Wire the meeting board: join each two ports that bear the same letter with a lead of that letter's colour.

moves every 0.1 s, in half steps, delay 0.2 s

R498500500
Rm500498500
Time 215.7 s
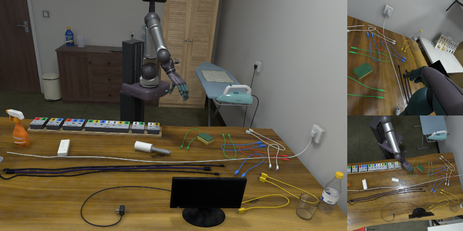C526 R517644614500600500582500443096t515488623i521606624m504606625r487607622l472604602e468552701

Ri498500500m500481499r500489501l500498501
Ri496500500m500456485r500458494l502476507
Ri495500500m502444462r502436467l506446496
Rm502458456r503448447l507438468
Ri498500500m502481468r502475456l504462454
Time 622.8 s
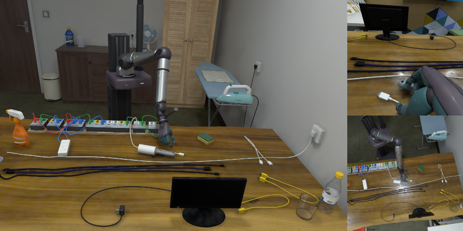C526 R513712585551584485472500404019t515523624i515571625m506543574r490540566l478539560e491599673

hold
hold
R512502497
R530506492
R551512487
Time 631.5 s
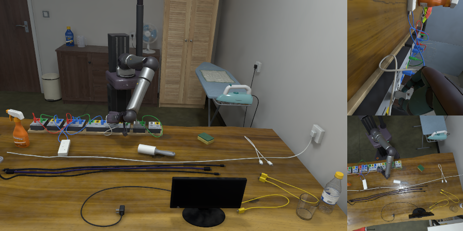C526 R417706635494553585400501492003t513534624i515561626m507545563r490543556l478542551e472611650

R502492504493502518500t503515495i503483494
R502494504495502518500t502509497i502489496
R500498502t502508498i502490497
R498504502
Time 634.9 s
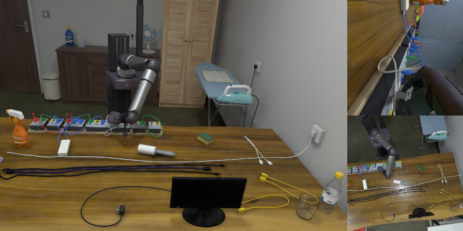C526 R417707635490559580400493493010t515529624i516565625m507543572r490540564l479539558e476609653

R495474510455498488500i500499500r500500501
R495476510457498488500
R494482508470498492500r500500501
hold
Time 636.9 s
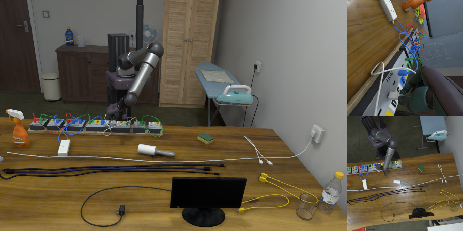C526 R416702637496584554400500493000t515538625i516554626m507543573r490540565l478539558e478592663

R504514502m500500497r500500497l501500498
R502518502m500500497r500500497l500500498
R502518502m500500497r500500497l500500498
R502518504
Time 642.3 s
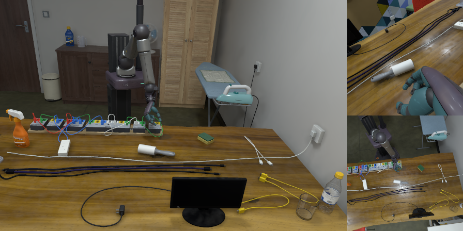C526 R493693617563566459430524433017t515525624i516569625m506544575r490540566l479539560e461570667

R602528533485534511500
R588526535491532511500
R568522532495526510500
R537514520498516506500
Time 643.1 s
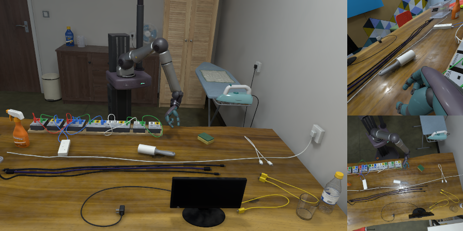C526 R517700624542565437413510452017t515525624i516569625m506544575r490540566l479539560e484586674

hold
hold
hold
R496496500
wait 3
B501500500
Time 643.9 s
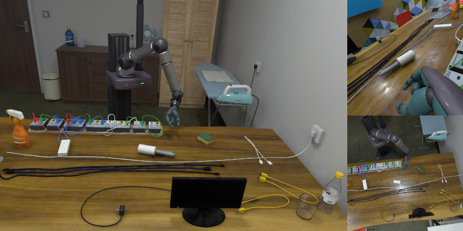C526 R516700624542565437413510452017t515525624i516569625m506544575r490540566l479539560e484585674

B504502500
B509507500
R500500500 B515512500
B521518500
B528523500
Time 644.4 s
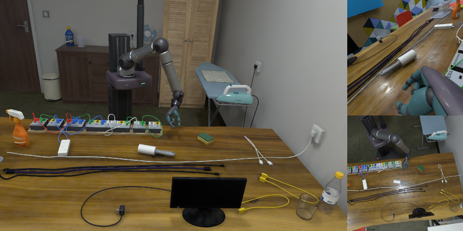C526 R520700623542565437413510452017t515525624i516569625m506544575r490540566l479539560e488586672

B533527499
B538531499
B542535500
B547539500
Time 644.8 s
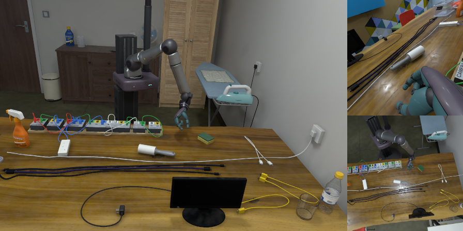C526 R536700616542565437413510452017t515525624i516569625m506544575r490540566l479539560e504586666

B550541499
B553543499
B554544500
B556546500
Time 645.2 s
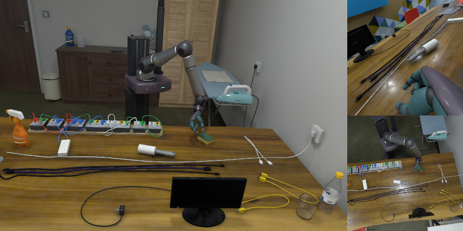C526 R561700607542565437413510452017t515525624i516569625m506544575r490540566l479539560e529586656

B556547499
B556546499
B555545499
B554544500
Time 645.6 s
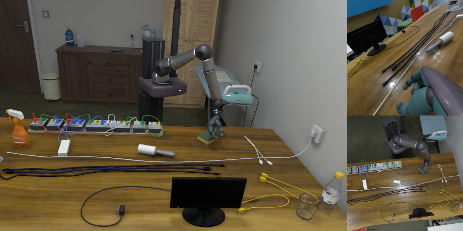C526 R590700596542565437413510453017t515525624i516569625m506544575r490540566l479539560e558586646

B552543500
B549540500
B545536499
B540533499
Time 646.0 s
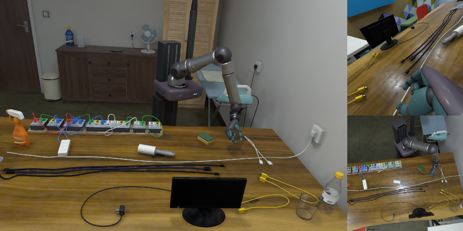C526 R617700585542565437413510453017t515525624i516569625m506544575r490540566l479539560e584585635

B535529499
B530525500
B525520500
B519515500
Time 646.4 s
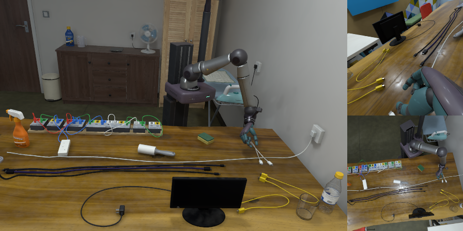C526 R637700577542565436412510453017t515525624i516569625m506544575r490540566l478539560e603585628

B512510500
B506505500
hold
hold
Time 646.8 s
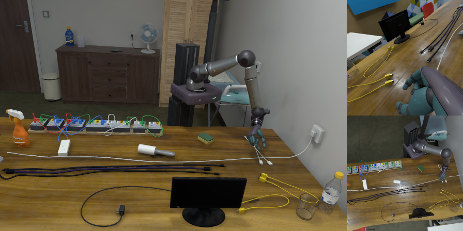C526 R642700575542565436412510453017t515525624i516569625m506544575r490540566l479539560e610585625

hold
hold
R536524534503514510500
R566550567505526520500
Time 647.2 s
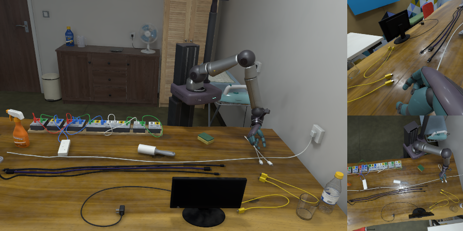C526 R642700575542565436412510453017t515525624i516569625m506544575r490540566l478539560e610586625

R576574578507530522500
R555578561507522518500
R528556533505512510500
hold
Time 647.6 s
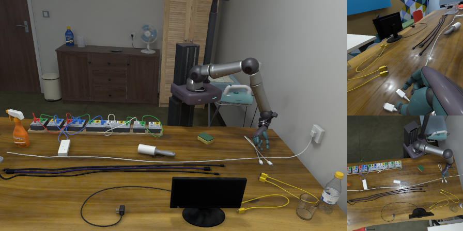C526 R653711586525571434406501467017t515525624i516569625m506544575r490540566l479539560e620601629

hold
hold
hold
hold
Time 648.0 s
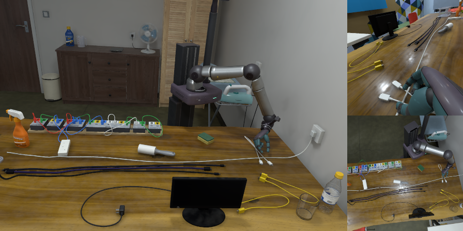C526 R654715587522572434405500469017t515525624i516569625m506544575r490540566l479539560e622606630

R503498484
R508498468
R515500445
R518504433
R517520439502500500500
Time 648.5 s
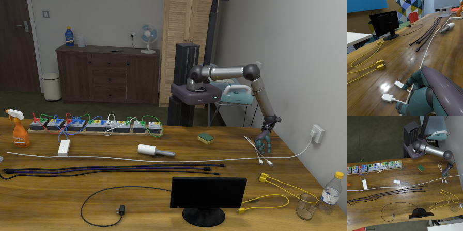C526 R656715583522572434405500468017t515525624i516569625m506544575r490540566l479539560e622607628

R512534457
R505542480
R500538492
R498528498
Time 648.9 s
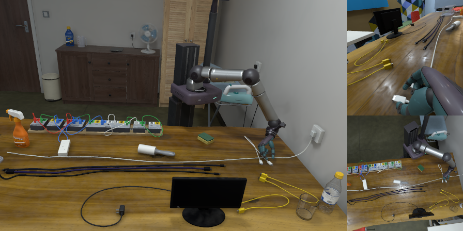C526 R658720574522573435405500469017t515525624i516569625m506544575r490540566l479539560e621614625

R498518502502500500500
hold
hold
Rt499501500
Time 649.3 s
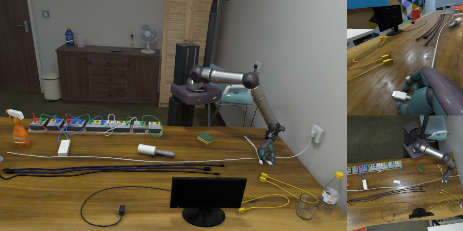C526 R658724574522573435405500469016t516525624i516569625m506544575r490540566l479539560e622617625

Rt499508499i500493499m500500498r500500499l500500498
Rt500514497i501487497m500500497r500500497
Rt501517495i502484495m500500497l501500497
Rt501514496i502487496m500500497r500500497
Rt500507499i501493499m500500497r500500497l501501497
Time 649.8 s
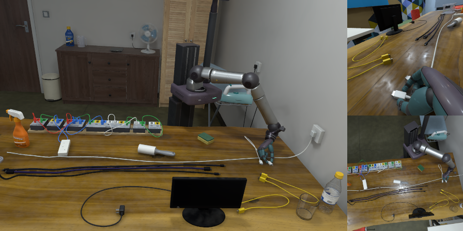C526 R658724574522573435405500468004t517533623i516561623m506544572r490540564l478539558e622617625

Rt499501500i500498500m500500497
Rm500500497r500500497l500500498
Rt499504499i500495499m500500497r500500497l500500498
Rm500500497l500500498
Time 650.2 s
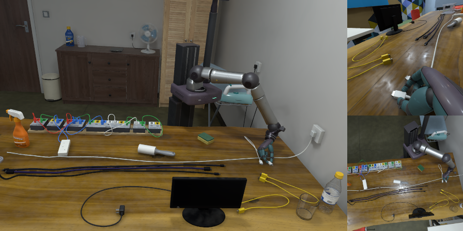C526 R658724574522573435405500469005t516533623i516562624m506544568r490540560l479540555e622617625

Rm500500497r500501497l500501498
R498498500t500507498i501494498m500500497l500501498
R496488500t500506499
R494472500500500502500t499505499i500495499m500501498r500501499l500501499
R486438503502498506500t500505499
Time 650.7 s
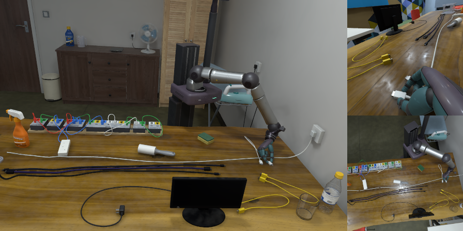C526 R658724574522573435405500469004t516533623i516561624m506544564r490541557l478541552e622617625

R476406507507498512500t500506499r499502499
R461376514513498519500i501494498
R445360519519498525500t501507498i501493498
R429358520524500531500t501509497i501491497
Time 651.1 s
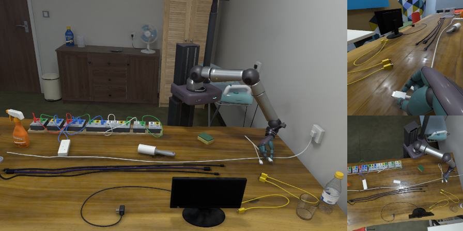C526 R656713575519576437405497467005t515533624i515561625m506545563r490542556l478542551e618604624

R413366521528500535500t502511497i502489497
R393388518532502536500t502513496i502488496
R373408513536502538500t501514495i502486495
R356432508538504536500t501516494i502484494
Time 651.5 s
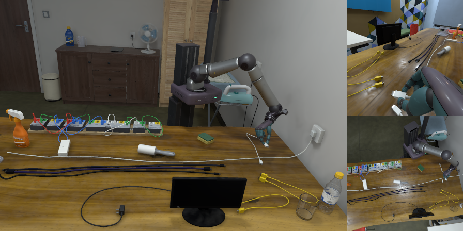C526 R643689579505586449407484465004t516534624i516561625m506545563r490543556l478542551e605582622

R348448506540506534500
R342462504542508530500i503484494e419444490
R340470501542510528500
R340480499541512524500
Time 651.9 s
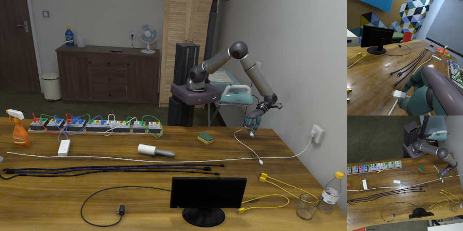C526 R618678581485594470411474462003t516534623i516561625m506545563r490543556l478542551e590570620

R340486499539512520500
R338492499539514518500
R338494497539514514500
R336496499539514512500
